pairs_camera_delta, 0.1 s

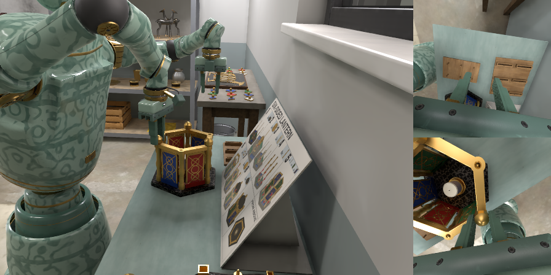R -143 3 940, -3 92 38, -41 34 -85, 25. L 13 -179 1212, -3 92 38, 99 8 -12, 41. Base. Camera 516, 3 -92 -38

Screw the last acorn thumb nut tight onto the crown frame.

R: position x=+0 y=-1 z=+0 rotation rx=-1.2 ry=+26.7 rz=+11.3 grip=-25 | L: position x=+0 y=+0 z=+0 | base forward=+0 left=+0 turn_left=+0.0
